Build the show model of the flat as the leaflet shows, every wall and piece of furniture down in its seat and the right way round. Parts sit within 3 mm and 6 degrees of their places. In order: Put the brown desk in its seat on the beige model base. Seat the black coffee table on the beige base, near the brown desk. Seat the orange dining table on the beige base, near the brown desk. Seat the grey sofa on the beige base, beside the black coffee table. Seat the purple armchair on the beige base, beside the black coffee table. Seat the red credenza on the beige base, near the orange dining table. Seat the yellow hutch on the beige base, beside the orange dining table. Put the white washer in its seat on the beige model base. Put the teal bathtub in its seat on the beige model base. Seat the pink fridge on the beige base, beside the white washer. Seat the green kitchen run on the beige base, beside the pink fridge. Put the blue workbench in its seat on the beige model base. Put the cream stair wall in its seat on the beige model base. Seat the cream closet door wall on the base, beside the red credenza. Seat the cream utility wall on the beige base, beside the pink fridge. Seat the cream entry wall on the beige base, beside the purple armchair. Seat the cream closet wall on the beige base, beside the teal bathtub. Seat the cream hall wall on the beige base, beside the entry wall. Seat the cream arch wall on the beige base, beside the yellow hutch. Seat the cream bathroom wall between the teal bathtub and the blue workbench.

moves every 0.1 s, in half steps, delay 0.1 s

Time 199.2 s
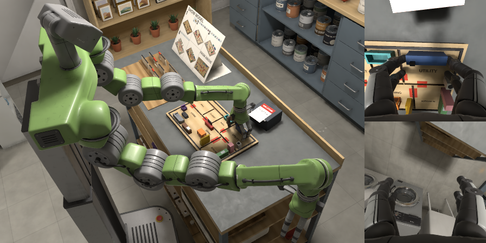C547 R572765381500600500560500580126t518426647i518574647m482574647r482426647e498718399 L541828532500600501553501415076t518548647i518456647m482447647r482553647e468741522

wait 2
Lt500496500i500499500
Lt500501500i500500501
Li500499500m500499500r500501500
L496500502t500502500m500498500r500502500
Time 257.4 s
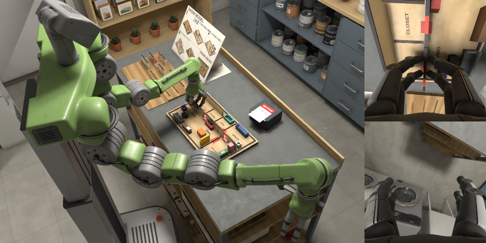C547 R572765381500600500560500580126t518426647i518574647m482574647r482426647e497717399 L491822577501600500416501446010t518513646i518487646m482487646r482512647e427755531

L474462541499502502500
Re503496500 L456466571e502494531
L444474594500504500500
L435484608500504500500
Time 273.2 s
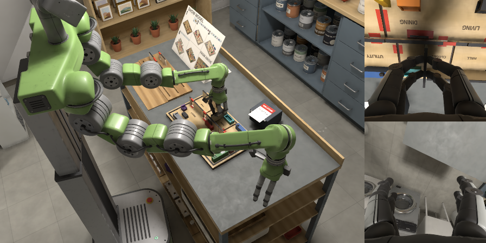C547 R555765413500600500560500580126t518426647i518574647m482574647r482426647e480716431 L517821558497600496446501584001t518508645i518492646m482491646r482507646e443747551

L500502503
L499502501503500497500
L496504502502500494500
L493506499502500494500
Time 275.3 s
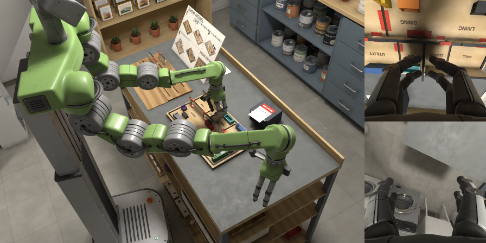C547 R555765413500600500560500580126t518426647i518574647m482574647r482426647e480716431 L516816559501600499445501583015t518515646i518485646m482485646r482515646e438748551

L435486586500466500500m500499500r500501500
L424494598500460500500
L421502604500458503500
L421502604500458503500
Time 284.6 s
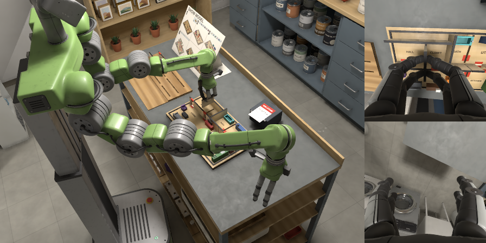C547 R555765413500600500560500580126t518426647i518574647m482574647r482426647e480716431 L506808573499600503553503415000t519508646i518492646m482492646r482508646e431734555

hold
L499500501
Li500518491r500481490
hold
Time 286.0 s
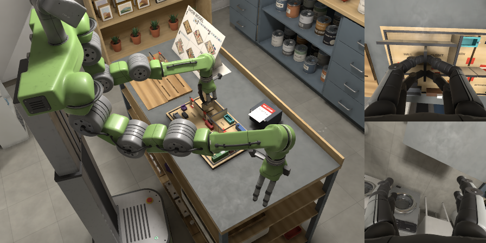C547 R555765413500600500560500580126t518426647i518574647m482574647r482426647e480716431 L506815573500600502553501415000t519508646i518491646m482492646r482508646e431739555

L497516500
L496508499504500493500
L493504499508500488500
L493502499505500491500
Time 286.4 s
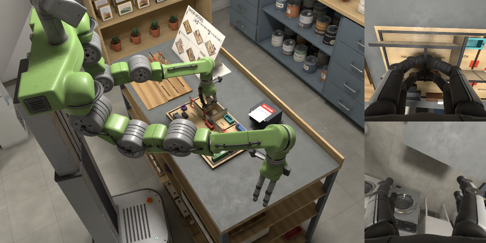C547 R555765413500600500560500580126t518426647i518574647m482574647r482426647e480716431 L506820573502600503553501415000t519508646i518491646m482492646r482508646e430741555

L494502500
L496506502
L499506501
L497504500
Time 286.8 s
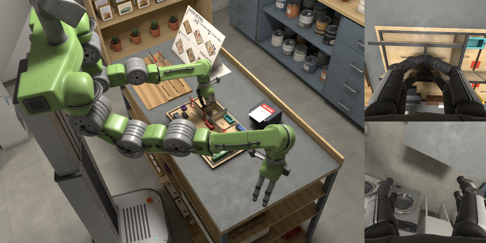C547 R554765413500600500560500580126t518426647i518574647m482574647r482426647e480716431 L505821573506600505553501415000t519508646i518491646m482492646r482508646e427743554

L494502500499500501500
L494504500497500503500
L499504501495500506500
L502506504496500507500
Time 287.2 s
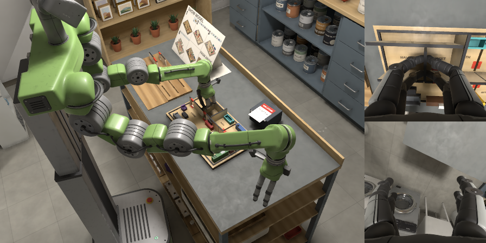C547 R555765413500600500560500580126t518426647i518574647m482574647r482426647e480716431 L505822573505600504553501415000t519508646i518491646m482492646r482508646e428743554

L502506504498500506500
L499504501497500503500
hold
hold
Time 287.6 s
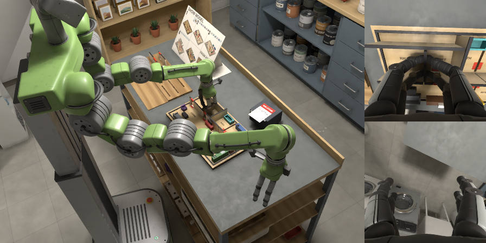C547 R555765413500600500560500580126t518426647i518574647m482574647r482426647e480716431 L506822573501600502553501415000t519508646i518491646m482492646r482508646e432742555

hold
Lt500490495i500514494m500515493r500486493
Re503496500 L497504500t500497498i500505498m500505498r500495498e504510501
Re503494500 Lt500501500i500499500m500499500r500501500e503514500
L497502500t500501500i500499500m500499500r500501500
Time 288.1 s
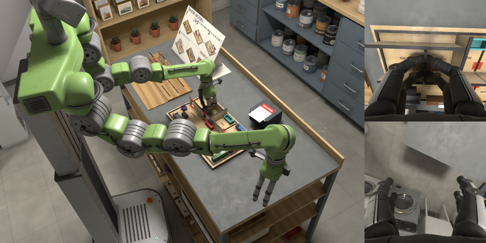C547 R555765413500600500560500580126t518426647i518574647m482574647r482426647e480716431 L506822573501600502553501415001t519508646i518491646m482491646r482508646e432742555

L497500500t500502500i500498500m500498500r500501500
L499496501t500502500i500498500m500498500r500502500
L496484502t500505500i500495500m500495500r500505500
L493470505500502500500t500505500i500495500m500495500r500506500
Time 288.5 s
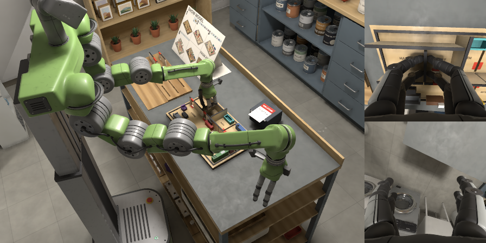C547 R555765413500600500560500580126t518426647i518574647m482574647r482426647e480716431 L506823573500600502553501415006t519511646i518489647m482489647r482511647e431743555

L483460519500508500500t500504500
L470456540500518500500
L449464570500530500500
L434478593499540501500
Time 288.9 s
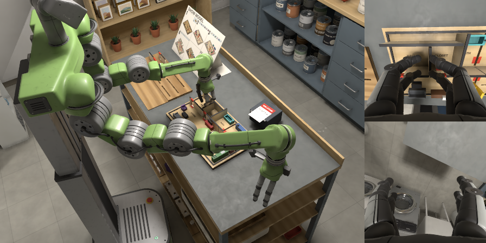C547 R555765413500600501560500580126t518426647i518574647m482574647r482426647e480716431 L503815577501600502547501412016t519516647i518484647m482484647r482516647e428741556

L423490608499546501500
L422498613500548500500
L419504613501548501500
L420502611501548501500
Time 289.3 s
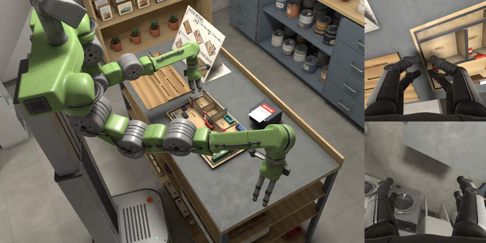C547 R555765413500600500560500580126t518426647i518574647m482574647r482426647e480716431 L488812599501600501517500401017t519516647i518484647m482484647r482516647e419742562

L420502611501548501500
L420502611501548501500
L419504613500550503500
L420502611501550501500
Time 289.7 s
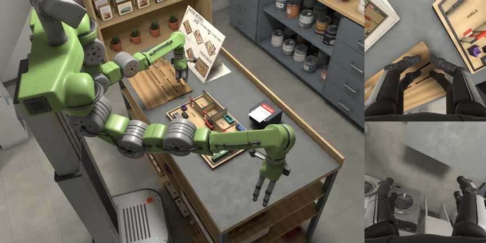C547 R555765413500600500560500580126t518426647i518574647m482574647r482426647e480716431 L471813623501600500482501402017t519516647i518484647m482484647r482516647e413745570

L420502611501548501500
L420502611501548501500
L420502611501548501500
L422502610501548501500
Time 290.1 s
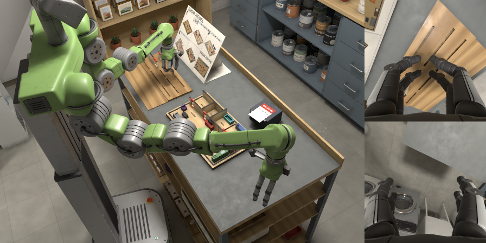C547 R555765413500600500560500580126t518426647i518574647m482574647r482426647e480716431 L455814646501600499449500414017t519516647i518484647m482484647r482516647e411745583

L424502607501548501500
L428504602503546500500
L438506589503538500500
L448508571503532500500
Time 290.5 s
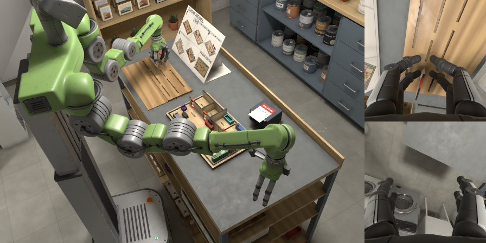C547 R555765413500600500560500580126t518426647i518574647m482574647r482426647e480716431 L439815669500600499422500437017t519516647i518484647m482484647r482516647e408743599

L462508552501524501500
L475510534501516501500
L487508518503510500500
L495506506
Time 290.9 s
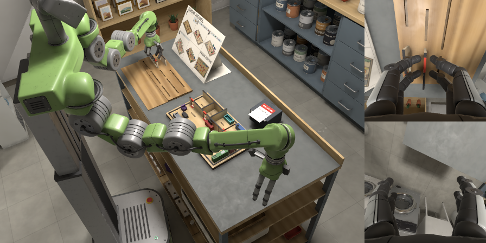C547 R555765414500600500560500580126t518426647i518574647m482574647r482426647e480716431 L430817682500600499412499452017t519516647i518484647m482484647r482516647e406739610

hold
L500500497
hold
hold
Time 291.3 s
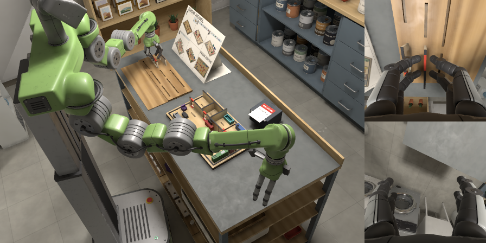C547 R555765413500600500560500580126t518426647i518574647m482574647r482426647e480716431 L429818683500600500411500454017t519516647i518484647m482484647r482516647e406739611

hold
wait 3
L500496494
hold
hold
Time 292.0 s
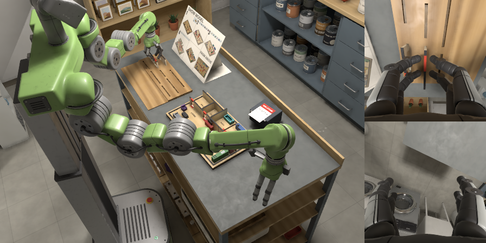C547 R555765414500600500560500580126t518426647i518574647m482574647r482426647e480716431 L429818682500600500411500454017t519516647i518484647m482484647r482516647e406739611

hold
hold
L500506497e504492504
L500516494
L500522494
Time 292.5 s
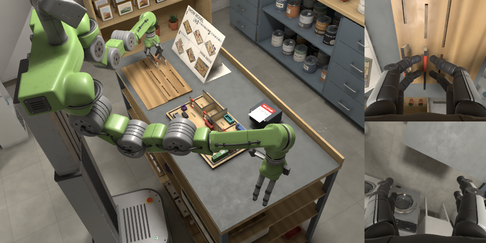C547 R555765413500600500560500580126t518426647i518574647m482574647r482426647e480715431 L430819682500600500411500454017t519516647i518484647m482484647r482516647e406739611

L500524494
L500516497
L499508499
hold
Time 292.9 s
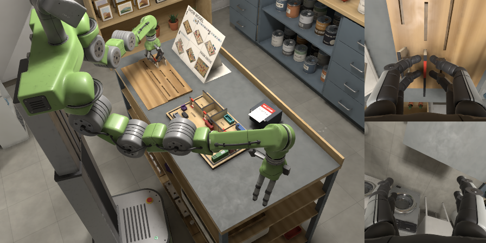C547 R555765414500600500560500580126t518426647i518574647m482574647r482426647e480715431 L430824682500600500411500454017t519516647i518484647m482484647r482516647e407740611

hold
hold
Lt500495500i500505500m500506500r500495500
hold
Lt500495500i500505500m500506500r500495500
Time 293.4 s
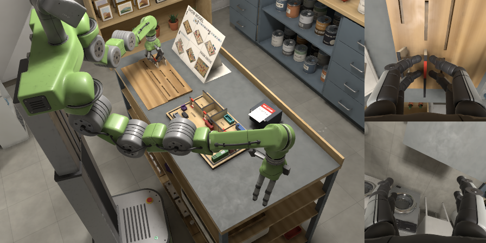C547 R555765413500600500560500580126t518426647i518574647m482574647r482426647e480715431 L430824682500600500411500454012t519514647i518486647m482486647r482514647e407740611

Lt500495500i500505500m500506500r500495500
Lt500495500i500505500m500506500r500495500
Lt499500500i500506500m500501500r500495500
Lt500496498i500506497m500507496r500495497
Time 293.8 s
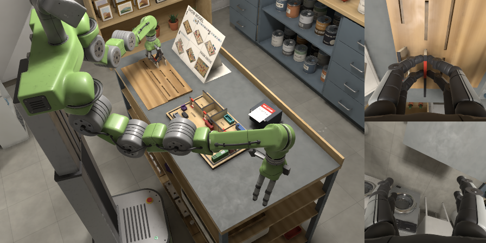C547 R555765413500600500560500580126t518426647i518574647m482574647r482426647e480715431 L430824682500600500411500454003t519509647i518490647m482491648r482510647e407740611

Lt500491495i500513493m500514492r500487493
Lt500485493i500518490m500521489r500481490
Li500518490r500480490
hold
hold
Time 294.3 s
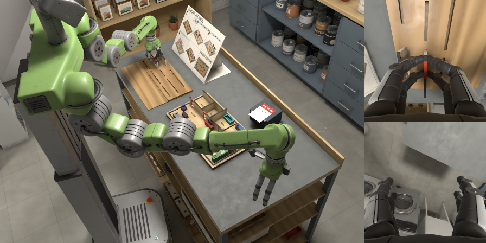C547 R555765414500600500560500580126t518426647i518574647m482574647r482426647e480715431 L430824682500600500411500454000t519508646i518492646m482492646r482509646e407740611

L498484496e501504496
L498468496e501510490
Re503502500 L504446490500496500500e500504484
L512428481500492500500
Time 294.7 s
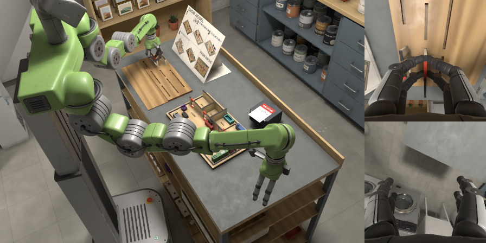C547 R555765414500600500560500580126t518426647i518574647m482574647r482426647e480715431 L430820682500600500412500453000t519508646i518492646m482492646r482509646e406741610

L530424457500484500500
L549438429499476501500
L568458408499466501500
L576474396499460499500
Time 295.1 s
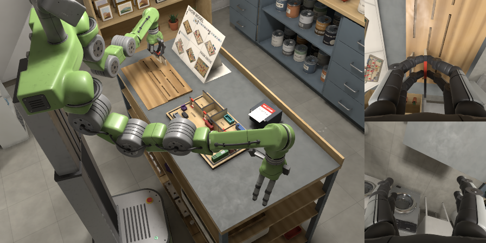C547 R554765414500600500560500580126t518426647i518574647m482574647r482426647e480716431 L438806671500600501419500442000t519508646i518492646m482492646r482509646e408741601

L580488392499458499500
L581494390497458500500
L581496390497458500500
L580496392499458499500
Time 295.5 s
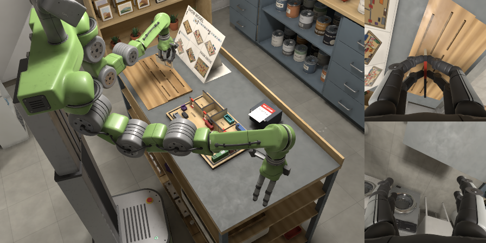C547 R555765413500600500560500580126t518426647i518574647m482574647r482426647e480716431 L455803649500600501440500420000t519508646i518492646m482492646r482509646e411742586

L580496392499458499500
L580496392497458500500
L581496390497458500500e526500459
L580496392499458499500e527506463
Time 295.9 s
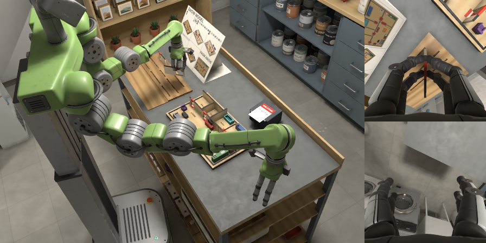C547 R555765413500600500560500580126t518426647i518574647m482574647r482426647e480716431 L472802626500600501467501406000t519508646i518492646m482492646r482509646e415740574

L578496393499458499500
L581494393499460499500e536492468
Re503498500 L578496393499460499500e542498470
L578496393499458499500e545494470
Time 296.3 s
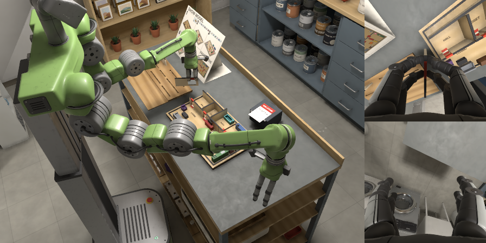C547 R555765413500600500560500580126t518426647i518574647m482574647r482426647e480716431 L490802603500600501496501400000t519508646i518492646m482492646r482509646e421740566

L578494393499458499500
L579494396499458499500
L575496400499460499500
L571498405500462497500
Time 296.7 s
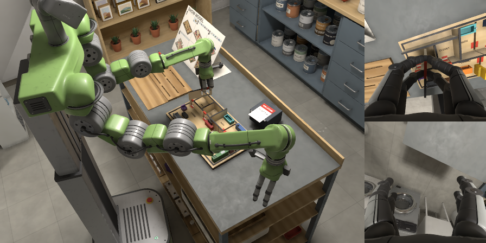C547 R555765413500600500560500580126t518426647i518574647m482574647r482426647e480716431 L507801581499600500527501404000t519508646i518492646m482492646r482509646e431737559

L560500417500468497500
L550502432499474499500
L534506453499480499500
L523508467499486499500
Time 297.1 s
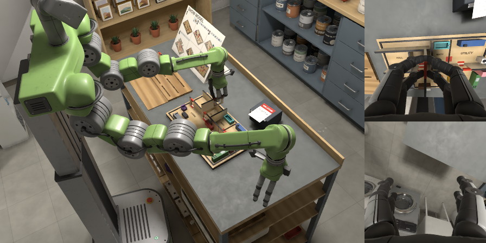C547 R555765413500600500560500580126t518426647i518574647m482574647r482426647e480716431 L520802564499600501547501412000t519508646i518492646m482492646r482509646e442732553

L510508482499492499500
L502504494m500519491
L497504500
hold
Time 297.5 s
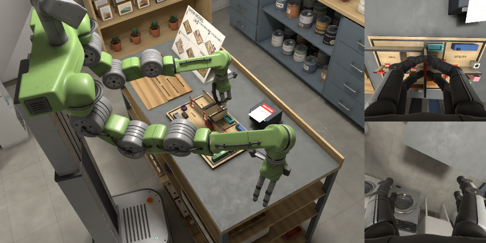C547 R555765413500600500560500580126t518426647i518574647m482574647r482426647e480716431 L522804560499600500552500415000t519508646i518492646m482492646r482509646e446731552

hold
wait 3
L496498504
L495498506
L496498504
